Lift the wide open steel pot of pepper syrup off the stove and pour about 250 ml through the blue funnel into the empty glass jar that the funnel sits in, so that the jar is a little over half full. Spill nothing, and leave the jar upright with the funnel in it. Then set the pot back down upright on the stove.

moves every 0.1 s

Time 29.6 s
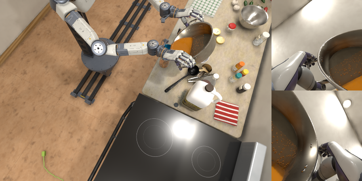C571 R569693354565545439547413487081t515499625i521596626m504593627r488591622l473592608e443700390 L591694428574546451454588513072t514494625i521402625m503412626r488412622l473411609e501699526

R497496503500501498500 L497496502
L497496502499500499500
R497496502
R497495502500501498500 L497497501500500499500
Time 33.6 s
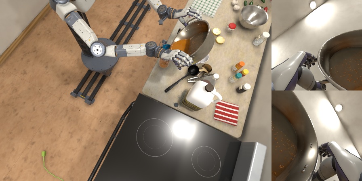C571 R567692355570535438537408490081t515499625i521596626m504593627r488591622l473592608e440704390 L589693429579536450464593510072t515494625i521402625m504411626r488412622l473411609e500703527

hold
hold
hold
hold
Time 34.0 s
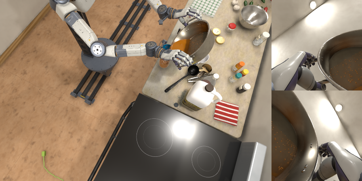C571 R567692355570535438537408490081t515499625i521596626m504593627r488591622l473592608e440704390 L589693429579536450464593510072t515494625i521402625m504411626r488412622l473411609e500703527

hold
hold
hold
hold
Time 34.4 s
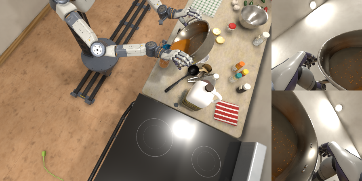C571 R567692355570535438537408490081t515499625i521596626m504593627r488591622l473592608e440704390 L589692429579536450464593510072t515494625i521402625m504411626r488412622l473411609e500703527

hold
hold
hold
hold
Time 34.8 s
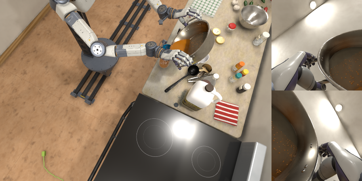C571 R567692355570535438537408490081t515499625i521596626m504593627r488591622l473592608e440704390 L589692429579536450464593510072t515494625i521402625m504411626r488412622l473411609e500703527

hold
hold
hold
hold
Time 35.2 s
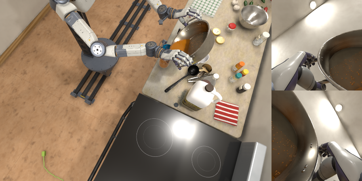C571 R567692355570535438537408490081t515499625i521596626m504593627r488591622l473592608e440704390 L589692429579536450464593510072t515494625i521402625m504411626r488412622l473411609e500703527

hold
hold
hold
hold
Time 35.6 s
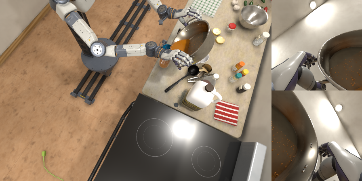C571 R567692355570535438537408490081t515499625i521596626m504593627r488591622l473592608e440704390 L589692429579536450464593510072t515494625i521402625m504411626r488412622l473411609e500703527

hold
hold
hold
hold
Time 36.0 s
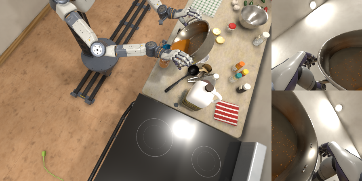C571 R567692355570535438537408490081t515499625i521596626m504593627r488591622l473592608e440704390 L589692429579536450464593510072t515494625i521402625m504411626r488412622l473411609e500703527

hold
hold
hold
hold
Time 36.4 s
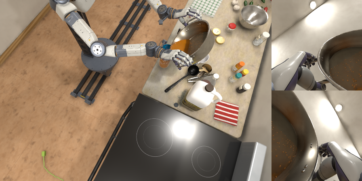C571 R567692355570535438537408490081t515499625i521596626m504593627r488591622l473592608e440704390 L589692429579536450464593510072t515494625i521402625m504411626r488412622l473411609e500703527

hold
hold
hold
hold
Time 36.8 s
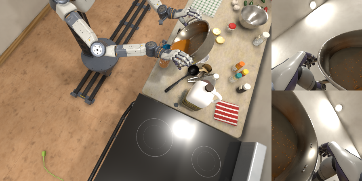C571 R567692355570535438537408490081t515499625i521596626m504593627r488591622l473592608e440704390 L589692429579536450464593510072t515494625i521402625m504411626r488412622l473411609e500703527

hold
hold
hold
hold
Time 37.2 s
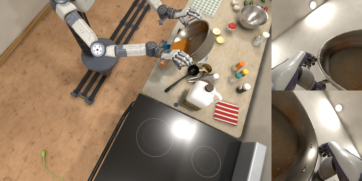C571 R567692355570535438537408490081t515499625i521596626m504593627r488591622l473592608e440704390 L589692429579536450464593510072t515494625i521402625m504411626r488412622l473411609e500703527

hold
hold
hold
hold
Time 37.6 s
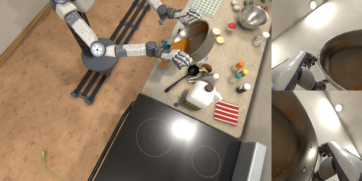C571 R567692355570535438537408490081t515499625i521596626m504593627r488591622l473592608e440704390 L589692429579536450464593510072t515494625i521402625m504411626r488412622l473411609e500703527

hold
hold
hold
hold
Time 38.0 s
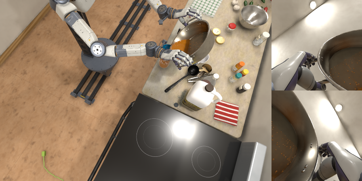C571 R567692355570535438537408490081t515499625i521596626m504593627r488591622l473592608e440704390 L589692429579536450464593510072t515494625i521402625m504411626r488412622l473411609e500702527

hold
hold
hold
hold
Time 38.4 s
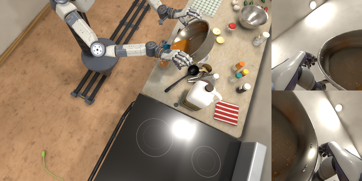C571 R567692355570535438537408490081t515499625i521596626m504593627r488591622l473592608e440704390 L589692429579536450464593510072t515494625i521402625m504411626r488412622l473411609e500702527

hold
hold
hold
hold
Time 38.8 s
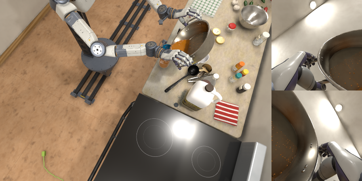C571 R567692355570535438537408490081t515499625i521596626m504593627r488591622l473592608e440704390 L589692429579536450464593510072t515494625i521402625m504411626r488412622l473411609e500702527

hold
hold
hold
hold
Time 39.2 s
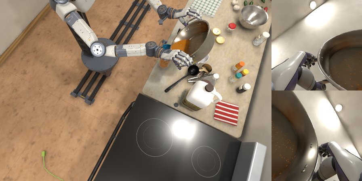C571 R567692355570535438537408490081t515499625i521596626m504593627r488591622l473592608e440704390 L589692429579536450464593510072t515494625i521402625m504411626r488412622l473411609e500702527

hold
hold
hold
hold
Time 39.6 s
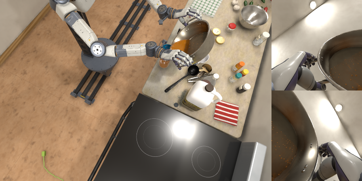C571 R567692355570535438537408490081t515499625i521596626m504593627r488591622l473592608e440704390 L589692429579536450464593510072t515494625i521402625m504411626r488412622l473411609e500702527

hold
hold
hold
hold
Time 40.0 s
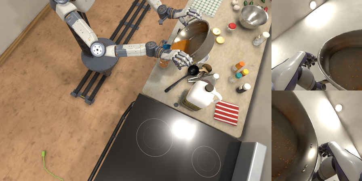C571 R567692355570535438537408490081t515499625i521596626m504593627r488591622l473592608e440704390 L589692429579536450464593510072t515494625i521402625m504411626r488412622l473411609e500702527

hold
Lt501464497m501515498
hold
hold
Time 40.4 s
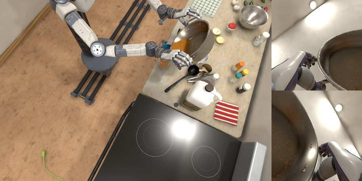C571 R567692355570535438537408490081t515499625i521596626m504593627r488591622l473592608e440704390 L589692429579536450464593510072t515494625i521402625m504411626r488412622l473411609e500702527

hold
hold
hold
hold
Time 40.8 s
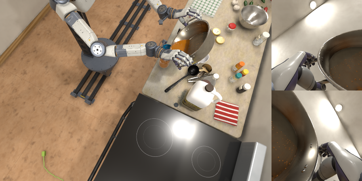C571 R567692355570535438537408490081t515499625i521596626m504593627r488591622l473592608e440704390 L589692429579536450464593510072t514494625i521402625m504411626r488412622l473411609e500703527

hold
hold
hold
hold
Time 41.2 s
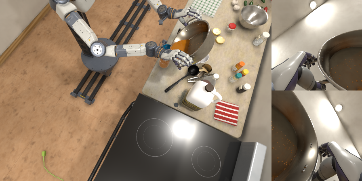C571 R567692355570535438537408490081t515499625i521596626m504593627r488591622l473592608e440704390 L589692429579536450464593510072t514494625i521402625m504411626r488412622l473411609e500703527

hold
hold
hold
hold
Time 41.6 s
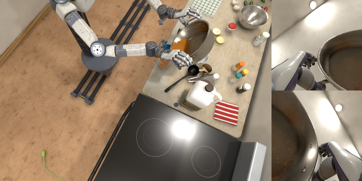C571 R567692355570535438537408490081t515499625i521596626m504593627r488591622l473592608e440704390 L589692429579536450464593510072t514494625i521402625m504411626r488412622l473411609e500703527

hold
hold
hold
hold
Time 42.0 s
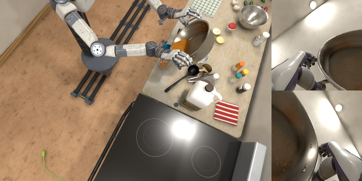C571 R567692355570535438537408490081t515499625i521596626m504593627r488591622l473592608e440704390 L589692429579536450464593510072t514494625i521402625m504411626r488412622l473411609e500703527

hold
hold
hold
hold
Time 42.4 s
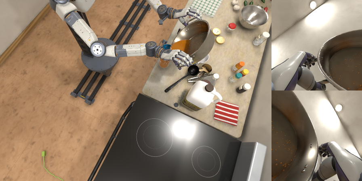C571 R567692355570535438537408490081t515499625i521596626m504593627r488591622l473592608e440704390 L589692429579536450464593510072t514494625i521402625m504411626r488412622l473411609e500703527

hold
hold
hold
R498497502500500498500 L498497501500500499500
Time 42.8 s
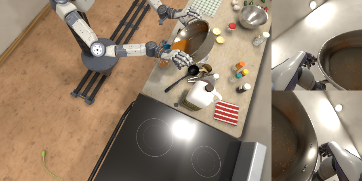C571 R567692355570535438537408490081t515499625i521596626m504593627r488591622l473592608e440704390 L589692429579536450464593510072t514494625i521402625m504411626r488412622l473411609e500703527

R497497502 L497497501
R497497502500501498500 L497497501500500498500
R497496502 L497497501
R497496502500501498500 L497497501
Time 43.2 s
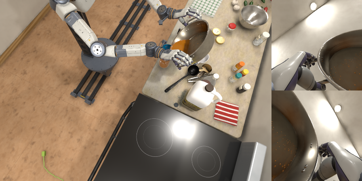C571 R566692356570534437536407490081t515499625i521596626m504593627r488591622l473592608e440704390 L588692429579534450466593510072t514494625i521402625m504411626r488412622l473411609e500703527

L496497501500500499500
R497496502500500498500 L497497501500500498500
R497496502500500497500 L497497501500500498500
hold
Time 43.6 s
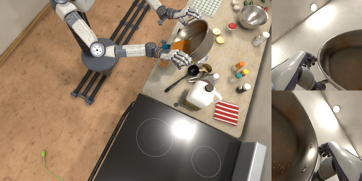C571 R566692356571532438534406491081t515499625i521596626m504593627r488591622l473592608e440705390 L588692429580533450467594509072t514494625i521402625m504411626r488412622l473411609e499703527

R497497502500501498500 L497497501500500499500
hold
L497497501500500499500t503464497m501515498
hold
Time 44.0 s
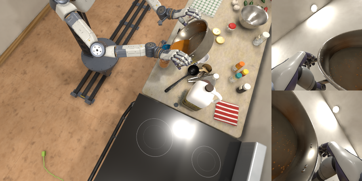C571 R566692356571531437533406491081t515499625i521596626m504593627r488591622l473592608e440705390 L588692429580532450468594509072t514494625i521402625m504411626r488412622l473411609e499703527

hold
hold
hold
hold
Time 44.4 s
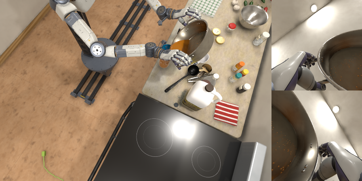C571 R566692356571531437533406491081t515499625i521596626m504593627r488591622l473592608e440705390 L588692429580532450468594509072t514494625i521402625m504411626r488412622l473411609e499703527

hold
hold
hold
hold
